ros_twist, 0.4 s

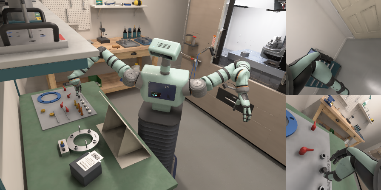R 26 -698 62, 0 0 -100, -97 -24 0, 33, tips 13 16 105, 21 62 106, 5 62 105. L 328 448 304, 0 0 -100, -91 -42 0, 81, tips 13 10 103, 18 -89 104, 3 -90 105. Base. Camera 1272 133 882, -84 -19 -50, -25 97 5

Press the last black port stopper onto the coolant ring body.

right_twist: {linear: {x: 0.000, y: 0.002, z: -0.049}, angular: {x: 0.00, y: 0.00, z: 0.00}}
right_gripper: {position: 0.025}
right_thumb: {thumb_x: 0.000, thumb_y: 0.010, thumb_z: -0.001}
right_index: {index_x: -0.001, index_y: -0.009, index_z: -0.001}
right_middle: {middle_x: 0.000, middle_y: -0.005, middle_z: -0.003}
left_twist: {linear: {x: 0.000, y: 0.000, z: 0.000}, angular: {x: 0.00, y: 0.00, z: 0.00}}
left_gripper: {position: 0.081}
left_thumb: {thumb_x: 0.000, thumb_y: 0.000, thumb_z: 0.000}
left_index: {index_x: 0.000, index_y: 0.000, index_z: 0.000}
left_middle: {middle_x: 0.000, middle_y: 0.000, middle_z: 0.000}
cmd_vel: {linear: {x: 0.000, y: 0.000}, angular: {z: 0.000}}
